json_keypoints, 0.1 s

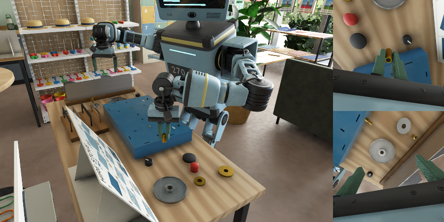R 342 -400 218, 1 1 -100, 58 -81 0, 110. L 496 233 129, 1 1 -100, 65 -76 -1, 14. Base. Camera 1009 751 614, -63 -62 -46, -70 71 0
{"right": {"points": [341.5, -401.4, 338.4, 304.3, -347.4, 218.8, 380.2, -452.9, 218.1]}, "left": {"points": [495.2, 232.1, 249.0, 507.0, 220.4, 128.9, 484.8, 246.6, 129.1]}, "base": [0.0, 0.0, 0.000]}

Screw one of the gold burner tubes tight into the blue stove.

{"right": {"points": [341.4, -401.4, 338.6, 304.3, -347.4, 218.9, 380.2, -452.9, 218.3]}, "left": {"points": [473.6, 185.1, 251.0, 481.9, 180.1, 131.0, 466.3, 193.3, 131.1]}, "base": [-0.1, 0.0, 0.000]}
